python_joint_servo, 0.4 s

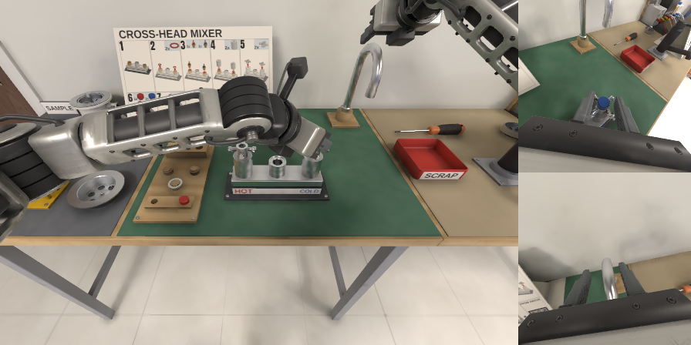R joints 84 38 -58 71 -132 65 29, 710 -289 263, 84 -2 -55, -2 -100 0, 50. L joints 77 17 -79 104 -132 56 41, 483 -121 138, 50 -63 -59, -78 -62 0, 36. Torso joints 371. Base. Head -1 44. Camera 122 -1 398, 72 -1 -69, -2 -100 0
right.servo_j([1.469, 0.660, -1.006, 1.232, -2.304, 1.132, 0.513])
right.gripper.move(0.050)
left.servo_j([1.351, 0.300, -1.373, 1.820, -2.313, 0.981, 0.715])
left.gripper.move(0.036)
torso.move(0.371)
base.move(0.000, 0.000, 0.000)
head.move(-0.018, 0.767)

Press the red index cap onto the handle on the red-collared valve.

left.servo_j([1.377, 0.324, -1.350, 1.850, -2.269, 1.004, 0.703])
